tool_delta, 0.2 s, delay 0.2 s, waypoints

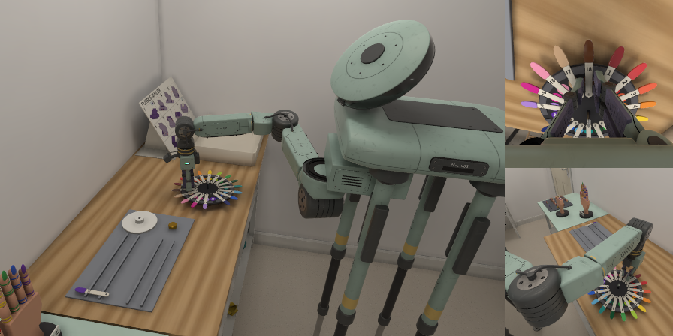R -196 801 1224, 4 100 1, -20 0 98, 17. Base. Camera 853, 3 50 87, 100 -7 0

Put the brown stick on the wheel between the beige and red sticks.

R501490480500500500501 B500500500
